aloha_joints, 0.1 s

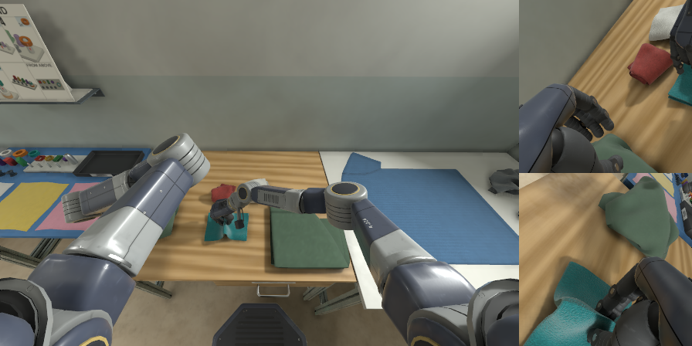R joints -5 60 -100 46 109 -34 -56, 462 156 171, 0 4 -100, 2 100 4, 6, tips 15 24 124, 21 44 123, 5 45 124, -12 47 122, -28 86 110. L joints -6 82 116 94 -43 -88 -127, 460 367 295, 8 -3 -100, -90 42 -9, 30, tips 14 -25 124, 21 -69 125, 4 -69 125, -13 -70 122, -28 -72 109. Torso joints 688. Base. Head 0 49. Camera 113 1 887, 66 0 -75, 0 -100 0
[-0.100, 1.435, 2.026, 1.640, -0.745, -1.529, -2.210, 0.31, 0.014, -0.025, 0.124, 0.021, -0.069, 0.125, 0.004, -0.069, 0.125, -0.013, -0.070, 0.122, -0.028, -0.072, 0.109, -0.090, 1.055, -1.738, 0.805, 1.906, -0.590, -0.980, 0.06, 0.015, 0.024, 0.124, 0.021, 0.044, 0.123, 0.005, 0.045, 0.124, -0.012, 0.047, 0.122, -0.028, 0.086, 0.110, 0.688, 0.000, 0.000, 0.000, 0.002, 0.852]

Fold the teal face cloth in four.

[-0.100, 1.435, 2.026, 1.639, -0.745, -1.529, -2.210, 0.31, 0.015, -0.024, 0.124, 0.021, -0.069, 0.125, 0.004, -0.069, 0.125, -0.013, -0.070, 0.122, -0.028, -0.072, 0.109, -0.071, 1.105, -1.779, 0.862, 1.912, -0.589, -0.922, 0.00, 0.018, 0.058, 0.111, 0.018, 0.029, 0.115, 0.005, 0.038, 0.120, -0.012, 0.047, 0.122, -0.028, 0.086, 0.110, 0.688, 0.000, 0.000, 0.000, 0.001, 0.852]
